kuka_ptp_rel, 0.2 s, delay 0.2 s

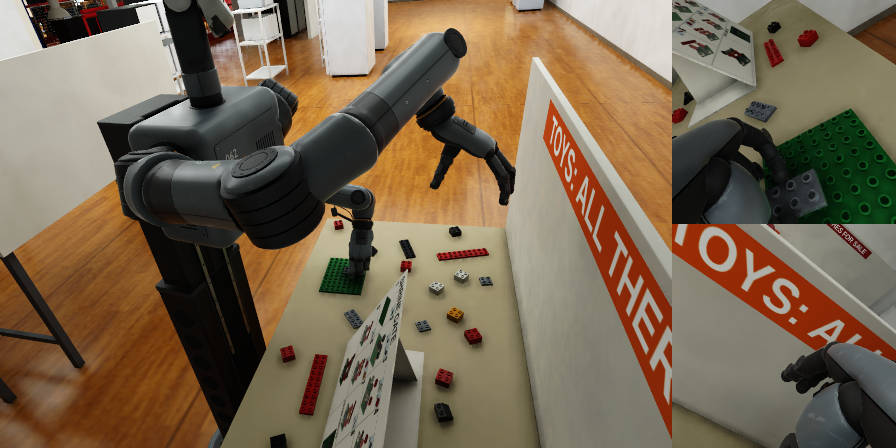R joints 94 42 -63 95 -114 91 -109, 537 50 1238, 0 0 -100, 100 0 0, 96, tips 17 -13 122, 29 106 123, 6 107 125, -18 107 121. L joints -41 18 3 122 55 -79 -80, 210 277 783, -10 0 -100, -32 95 3, 14, tips 17 -25 108, 26 -66 109, 6 -45 64, -14 -43 56. Torso joints 767. Base. Camera 590 -631 1606, -36 76 -55, 92 37 -9

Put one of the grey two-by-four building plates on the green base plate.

L: PTP_REL {A1 0.42, A2 -0.05, A3 -0.29, A4 -1.03, A5 -0.14, A6 0.51, A7 -0.38}
L: GRIP(0.0)
